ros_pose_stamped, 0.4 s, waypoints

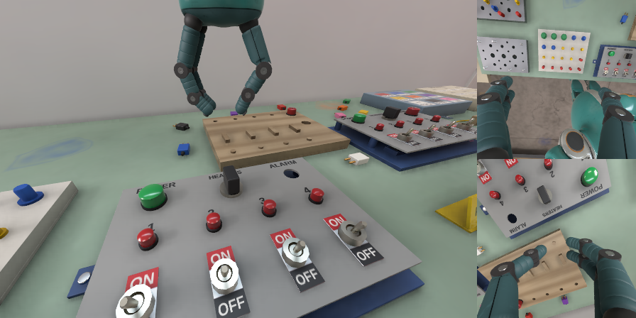R 431 -83 118, -2 2 -100, 39 92 1, 29, tips 0 -24 145, 12 23 146, -12 23 146. L 306 315 391, 0 0 -100, 0 -100 0, 126, tips 0 75 145, 12 -74 147, -12 -74 147. Base. Head -18 33. Camera 193 -27 183, 80 -26 -55, -30 -95 0
right_pose: {position: {x: 0.4307, y: -0.0828, z: 0.1184}, orientation: {x: -0.198, y: -0.980, z: -0.007, w: 0.010}}
right_gripper: {position: 0.0294}
right_thumb: {thumb_x: 0.0000, thumb_y: -0.0238, thumb_z: 0.1454}
right_index: {index_x: 0.0115, index_y: 0.0225, index_z: 0.1462}
right_middle: {middle_x: -0.0115, middle_y: 0.0229, middle_z: 0.1464}
left_pose: {position: {x: 0.3060, y: 0.3149, z: 0.3911}, orientation: {x: -1.000, y: 0.000, z: -0.002, w: 0.000}}
left_gripper: {position: 0.1261}
left_thumb: {thumb_x: 0.0000, thumb_y: 0.0751, thumb_z: 0.1454}
left_index: {index_x: 0.0115, index_y: -0.0741, index_z: 0.1465}
left_middle: {middle_x: -0.0115, middle_y: -0.0741, middle_z: 0.1465}
base: {forward: 0.0000, left: 0.0000, turn_left: 0.000}
head: {pan: -0.309, tilt: 0.577}

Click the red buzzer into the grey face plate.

right_pose: {position: {x: 0.5157, y: -0.1970, z: 0.1181}, orientation: {x: -0.406, y: -0.914, z: 0.000, w: 0.002}}
right_thumb: {thumb_x: 0.0000, thumb_y: -0.0233, thumb_z: 0.1453}
right_index: {index_x: 0.0115, index_y: 0.0223, index_z: 0.1462}
right_middle: {middle_x: -0.0115, middle_y: 0.0234, middle_z: 0.1463}
left_pose: {position: {x: 0.3061, y: 0.3149, z: 0.3910}, orientation: {x: -1.000, y: 0.001, z: -0.002, w: 0.001}}
base: {forward: -0.0001, left: 0.0000, turn_left: 0.000}
head: {pan: -0.309, tilt: 0.574}
